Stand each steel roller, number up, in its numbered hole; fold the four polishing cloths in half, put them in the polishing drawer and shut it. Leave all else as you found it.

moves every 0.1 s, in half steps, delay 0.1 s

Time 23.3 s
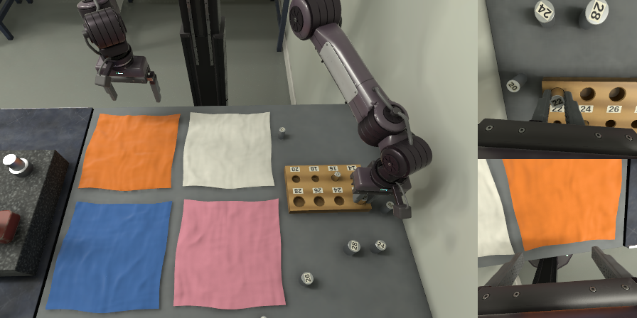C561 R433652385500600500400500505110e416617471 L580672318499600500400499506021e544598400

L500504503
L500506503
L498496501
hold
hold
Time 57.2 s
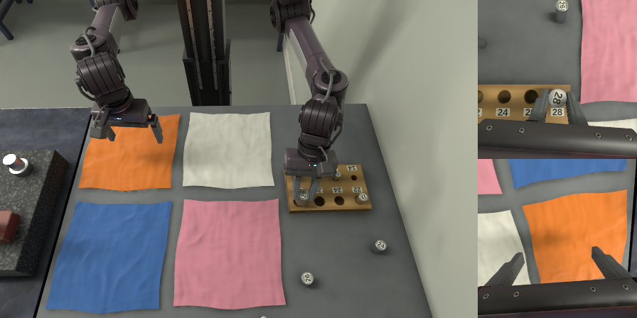C561 R438652351500600500400500505110e421617437 L542666317498590457400500506027e536617428

L497504505
L497506505500500500500
L498506504
L497508502
L497508502
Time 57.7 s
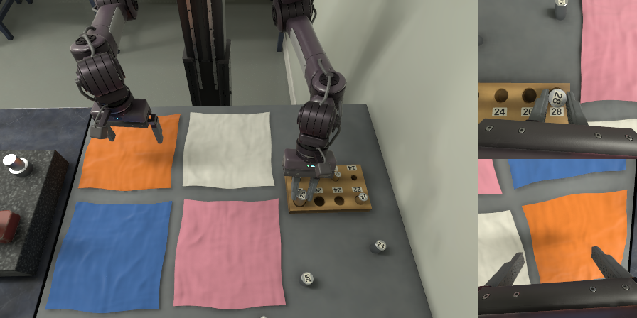C561 R438652351500600500400500505110e421617437 L541668317498591458400500506027e537617429

L500508503
L498510504
L498510504
L498508504
L497506502
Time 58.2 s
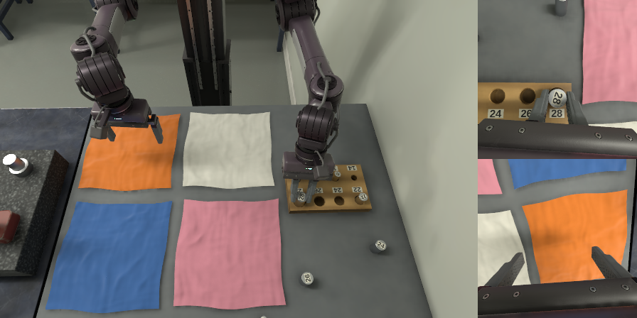C561 R438652351500600500400500505110e421617437 L541671317498590457400500506027e539616430

L497506502
L497504502
L498504504
L498498501500500500500
hold
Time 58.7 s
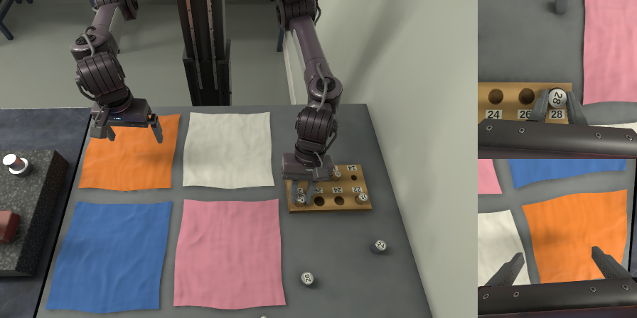C561 R438652352500600500400500505110e421617437 L541672317498590457400500506027e540616429

hold
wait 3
L498498504500500500515
hold
hold
hold
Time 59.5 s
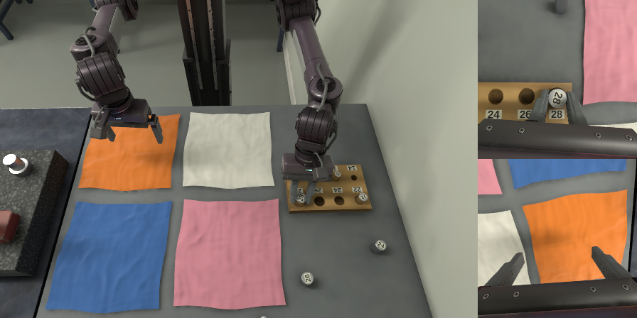C561 R438652351500600500400500505110e421617437 L541672317498591458400500506027e540616429

hold
hold
hold
hold
L498488501
L500476503
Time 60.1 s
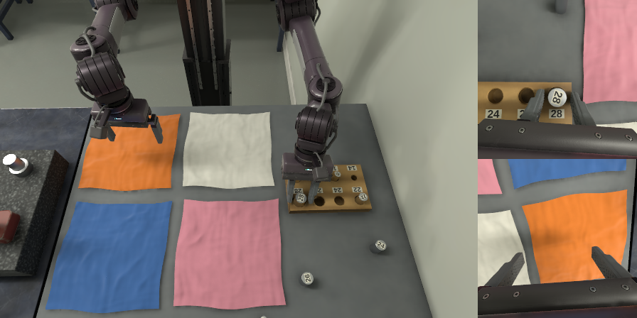C561 R438652351500600500400500505110e421617437 L541672318498591458400500506042e540616430

L501464504
L500458500501500502500
L497462480
L498470456
L499484437
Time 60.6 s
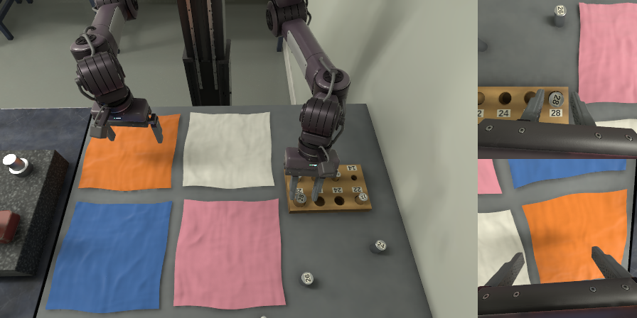C561 R438652352500600500400500505110e421617437 L541662314497591458400499506042e533618426

L499494427
L499498424
L499498424
L498498423
L498498423
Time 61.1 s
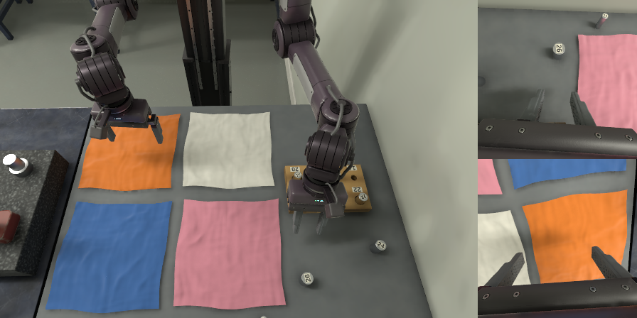C561 R438652351500600500400500505110e421617437 L541662293497591458400499506042e536618406

L498500423
L498502426499500498503
L499516440
L498532456
L498540478
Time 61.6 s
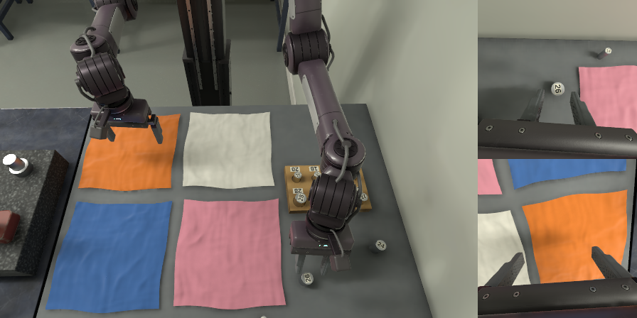C561 R438652351500600500400500505110e421617437 L540665273498591459400500506044e541613387

L498540494
L498534501
L498522501
L498510501
hold
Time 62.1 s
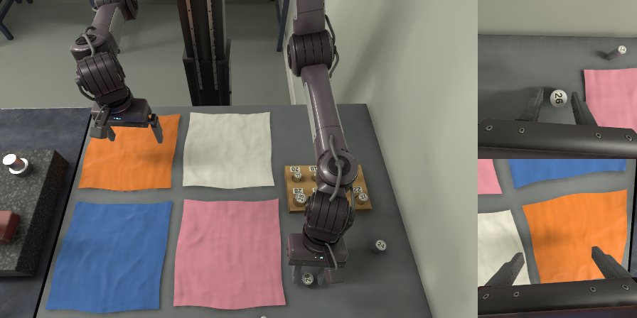C561 R438652351500600500400500505110e421617438 L540674271498591458400500506045e542611383

hold
L498498504
hold
hold
L500498503500500500467
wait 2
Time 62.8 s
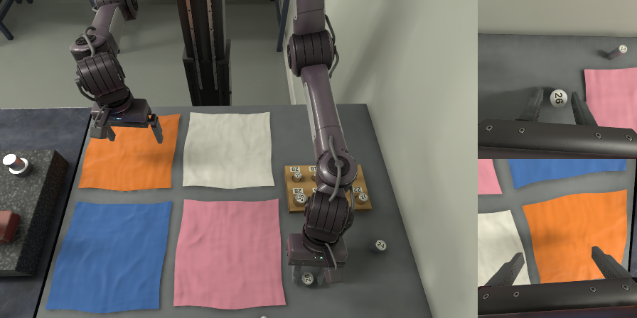C561 R438652351500600500400500505110e421617438 L540674271498591458400500506045e542611383

hold
hold
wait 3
L497488502
L498476504
L498464504
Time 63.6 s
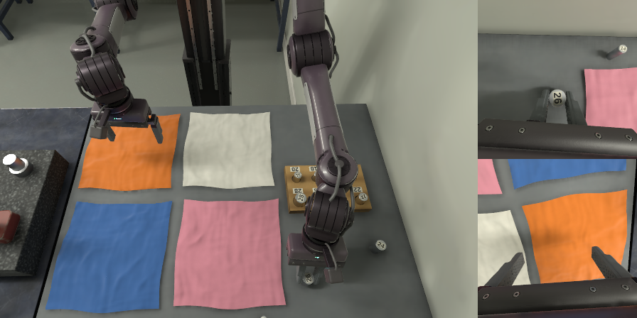C561 R438652351500600500400500505110e421617438 L540674271498591458400500506025e542611383

L499454506498500501500
L500444513
L503442523
L510460545
L518482565
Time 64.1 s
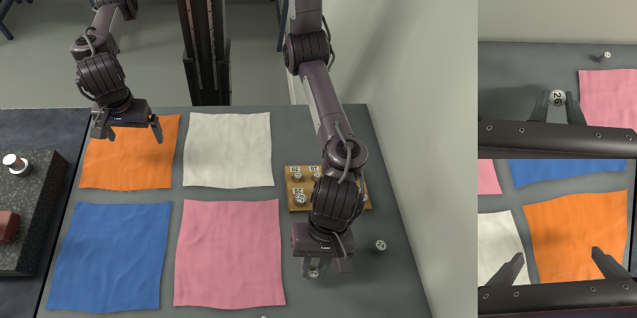C561 R438652351500600500400500505110e421617438 L541661274497591458400499506025e540613386

L519494576
L520496578
L519498576
L521500575
L521500575
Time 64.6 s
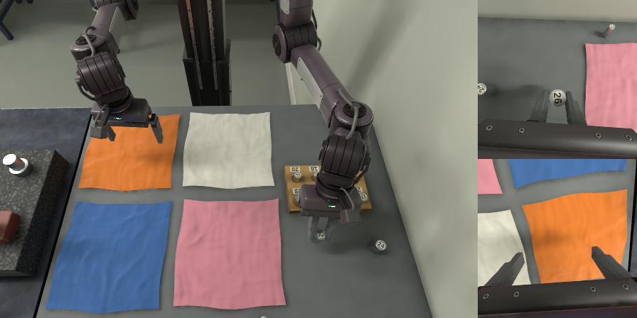C561 R438652352500600500400500505110e421617437 L547659293497591458400499506025e536618403

L519500576
L518500572
L518502565
L513512549
L507522532
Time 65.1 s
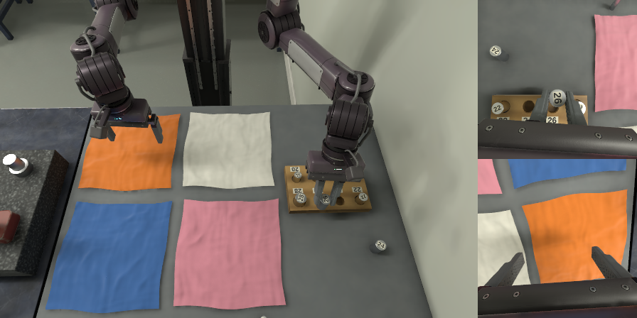C561 R438652351500600500400500505110e421617437 L552660312497591458400500506025e527619417

L504524518e525498529
L501520507
L500510503
L498502504
hold
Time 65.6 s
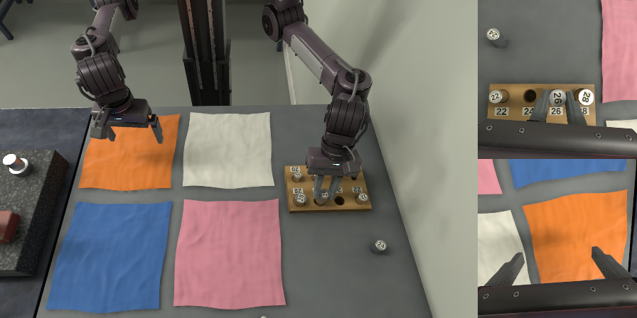C561 R438652351500600500400500505110e421617437 L554666317497591458400499506025e531618423

hold
hold
hold
L500500503
L500502503
L500504503499500498500
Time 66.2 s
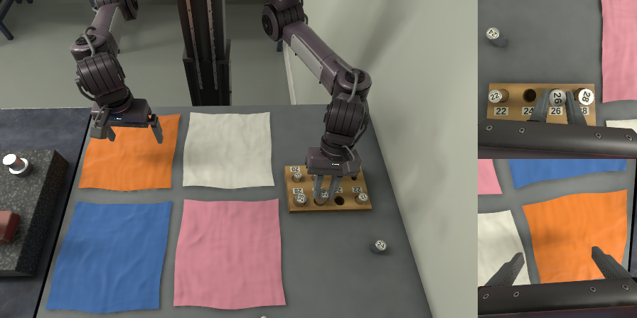C561 R438652351500600500400500505110e421617437 L554666318497591458400499506025e531618423

L498504501
L500506503
L500508503
L498508501
L500508503
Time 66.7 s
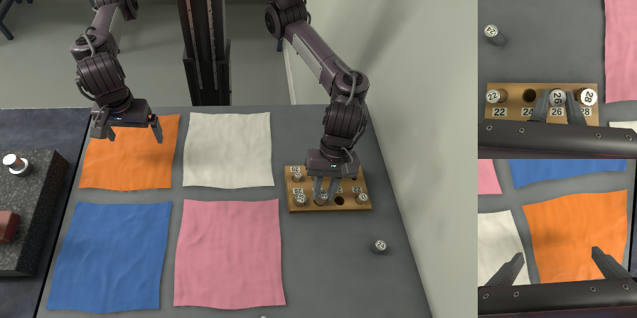C561 R438652351500600500400500505110e421617437 L554668318498591458400500506025e533618425

L498508504
L497508502
L498508501
L500506503
L500506503
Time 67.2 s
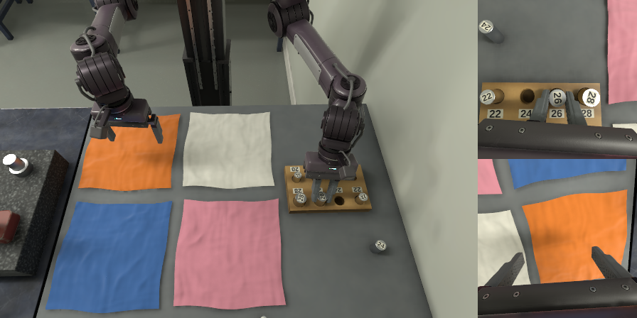C561 R438652351500600500400500505110e421617437 L554671318498591458400500506025e535618426

L498506501
L497504502
L498498501
hold
L498496501
